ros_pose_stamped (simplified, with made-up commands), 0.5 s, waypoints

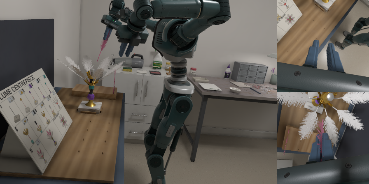R 443 32 416, 26 23 -94, 79 51 35, 1. L 325 490 408, 24 -51 -83, -90 -44 1, 18. Base. Camera 318 1445 548, -7 -95 -30, -99 4 11
right_pose: {position: {x: 0.4428, y: 0.0323, z: 0.4159}, orientation: {x: 0.467, y: 0.866, z: 0.166, w: 0.063}}
right_gripper: {position: 0.0011}
left_pose: {position: {x: 0.3246, y: 0.4900, z: 0.4083}, orientation: {x: 0.812, y: -0.504, z: 0.247, w: 0.158}}
left_gripper: {position: 0.0181}
base: {forward: 0.0000, left: 0.0000, turn_left: 0.000}

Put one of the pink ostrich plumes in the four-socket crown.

right_pose: {position: {x: 0.4245, y: 0.0839, z: 0.3754}, orientation: {x: 0.385, y: 0.897, z: 0.199, w: 0.085}}
right_gripper: {position: 0.0001}
left_pose: {position: {x: 0.3246, y: 0.4899, z: 0.4083}, orientation: {x: 0.812, y: -0.504, z: 0.248, w: 0.158}}
